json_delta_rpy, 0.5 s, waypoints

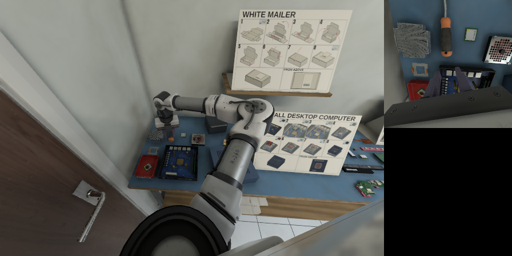R 733 -37 93, -1 0 -100, -4 -100 0, 35. Base. Head -16 45. Camera 248 -23 622, 68 -20 -71, -28 -96 0

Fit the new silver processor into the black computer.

{"arm": {"position": {"x": 56.8, "y": -77.6, "z": -8.3}, "rotation": {"roll": -0.2, "pitch": -0.1, "yaw": -16.1}}, "head": {"pan": 0.1, "tilt": 0.0}}
